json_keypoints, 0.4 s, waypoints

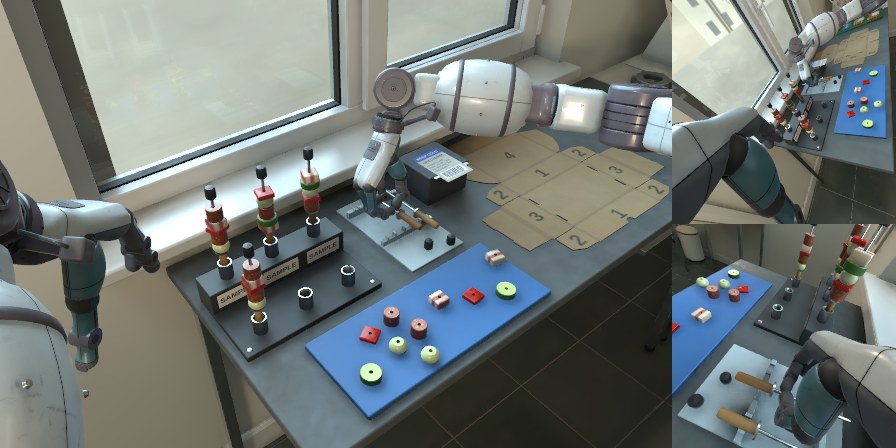R 770 -235 839, -28 -17 -94, 19 95 -23, 0, tips 24 46 133, 28 64 135, 9 54 86. L 694 384 1117, 0 0 -100, -54 84 0, 119, tips 22 14 152, 30 -130 154, 6 -130 154. Base. Camera 207 548 1576, 53 -57 -62, -75 -66 -3
{"right": {"points": [803.3, -214.0, 952.7, 767.8, -244.0, 841.6, 771.7, -225.0, 837.1], "thumb": [24.5, 46.4, 132.7], "index": [28.3, 64.2, 135.1], "middle": [8.8, 54.1, 85.7]}, "left": {"points": [693.9, 383.8, 1237.1, 656.1, 442.4, 1117.2, 730.9, 325.2, 1117.0], "thumb": [21.5, 13.5, 151.9], "index": [29.9, -129.7, 153.6], "middle": [5.8, -130.2, 154.5]}, "base": [0.0, 0.0, 0.000]}

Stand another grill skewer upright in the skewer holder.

{"right": {"points": [765.7, -174.5, 995.0, 756.3, -215.0, 882.0, 758.6, -195.8, 876.7], "thumb": [25.5, 54.4, 129.6], "index": [29.6, 56.7, 131.1], "middle": [8.9, 54.2, 79.8]}, "left": {"points": [694.0, 383.9, 1236.7, 656.3, 442.5, 1116.7, 731.0, 325.3, 1116.6]}, "base": [-0.1, 0.2, 0.000]}
